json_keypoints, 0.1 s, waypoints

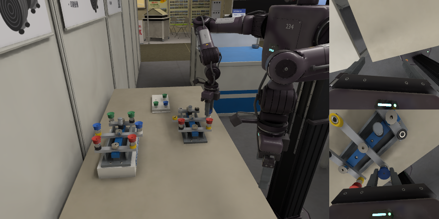R 349 -156 96, 1 0 -100, -74 -67 -1, 32. L 434 383 190, 0 0 -100, -52 -86 0, 110. Base. Camera 798 792 609, -20 -88 -44, -97 23 -2
{"right": {"points": [347.3, -156.1, 215.8, 367.9, -139.0, 96.0, 329.3, -173.6, 95.6]}, "left": {"points": [434.1, 383.4, 310.4, 400.6, 327.6, 190.4, 467.9, 438.9, 190.4]}, "base": [0.0, 0.0, 0.000]}

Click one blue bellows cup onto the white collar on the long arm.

{"right": {"points": [350.0, -157.3, 208.6, 357.6, -149.5, 88.6, 341.6, -163.7, 88.6]}, "left": {"points": [436.0, 383.1, 310.1, 402.3, 327.5, 190.1, 469.6, 438.7, 190.1]}, "base": [0.2, 0.2, 0.000]}
